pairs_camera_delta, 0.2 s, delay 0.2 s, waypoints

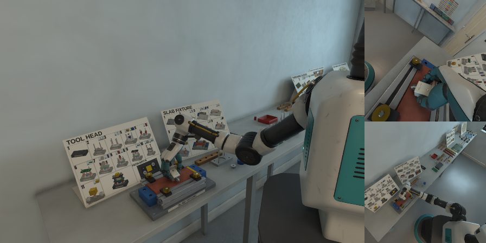R -38 230 1028, 10 96 28, -79 24 -56, 34, tips 15 21 125, 24 70 126, 7 71 126, -10 40 66, -21 39 59. Base. Camera 664, -4 -94 -35

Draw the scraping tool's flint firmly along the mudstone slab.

position x=-1 y=+0 z=+0 rotation rx=+0.5 ry=-0.1 rz=+0.2 grip=-18 thumb thumb_x=+2 thumb_y=+19 thumb_z=-5 index index_x=-1 index_y=-8 index_z=-2 middle middle_x=-1 middle_y=-10 middle_z=-3 ring ring_x=+0 ring_y=+0 ring_z=-2 little little_x=+0 little_y=+1 little_z=-2 | base forward=+0 left=+0 turn_left=+0.0
